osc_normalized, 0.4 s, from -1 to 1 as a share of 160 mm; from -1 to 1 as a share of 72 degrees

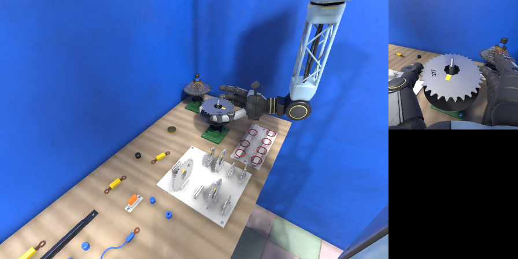R 691 -146 146, 73 65 -19, 66 -75 -1, 129, tips 0 -80 176, 30 95 176, 0 72 178, -30 95 176. Camera 184 282 597, 64 -39 -66, -53 -85 -1

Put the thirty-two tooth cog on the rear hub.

[0.004, 0.004, -0.021, -0.021, 0.017, 0.000, -0.50, 0.000, 0.000, 0.000, 0.000, 0.000, 0.000, 0.000, 0.000, 0.000, 0.000, 0.000, 0.000]
